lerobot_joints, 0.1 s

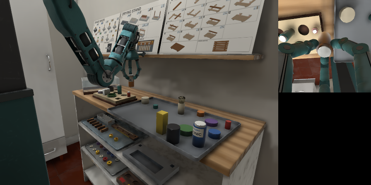R joints 7 20 123 31 -111 152, 469 7 152, 1 0 -100, -75 -66 -1, 25, tips 0 -22 151, 19 11 152, -16 9 152. Torso joints 714. Camera -217 -525 287, 79 55 -25, 57 -82 -1
{"j1.pos": 6.8, "j2.pos": 20.5, "j3.pos": 123.3, "j4.pos": 30.9, "j5.pos": -110.6, "j6.pos": 151.8, "grip.pos": 17, "thumb_x.pos": 0.0, "thumb_y.pos": -22.1, "thumb_z.pos": 151.2, "index_x.pos": 18.9, "index_y.pos": 10.9, "index_z.pos": 151.6, "middle_x.pos": -15.9, "middle_y.pos": 9.2, "middle_z.pos": 151.5, "t1.pos": 714.2}

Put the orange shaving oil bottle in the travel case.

{"j1.pos": 0.3, "j2.pos": 22.8, "j3.pos": 121.4, "j4.pos": 30.6, "j5.pos": -110.2, "j6.pos": 152.6, "grip.pos": 6, "thumb_x.pos": 0.0, "thumb_y.pos": -0.9, "thumb_z.pos": 140.2, "index_x.pos": -7.6, "index_y.pos": -5.1, "index_z.pos": 134.1, "middle_x.pos": 10.2, "middle_y.pos": -5.9, "middle_z.pos": 134.0, "t1.pos": 714.3}
